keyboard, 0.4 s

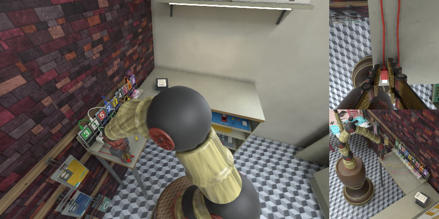R -223 734 314, -1 100 0, 31 0 95, 15. Base. Camera 762, 0 71 70, 100 0 0

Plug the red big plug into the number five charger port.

> a7 r51 w39 k3 j11 x7
